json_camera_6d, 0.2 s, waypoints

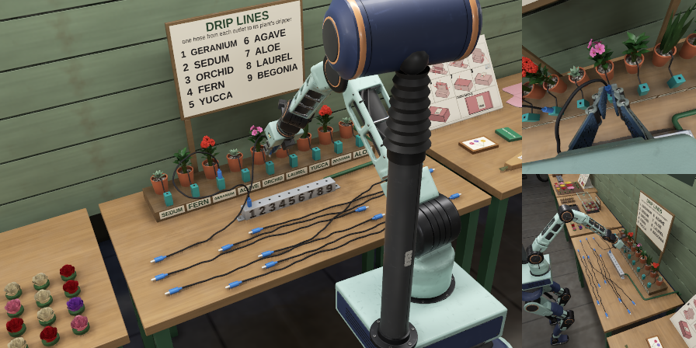R 33 -82 1756, -23 29 93, 91 -27 32, 12. Base. Camera 984, -8 -85 -52
{"arm": {"position": [0.033, -0.082, 1.756], "rotation": [-0.347, -0.916, 0.203, 0.908, -0.274, 0.316], "gripper": 0.012}, "base": [0.000, 0.000, 0.000]}

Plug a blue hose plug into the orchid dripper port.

{"arm": {"position": [0.032, -0.074, 1.762], "rotation": [-0.352, -0.914, 0.201, 0.905, -0.278, 0.322], "gripper": 0.000}, "base": [0.000, 0.000, 0.000]}
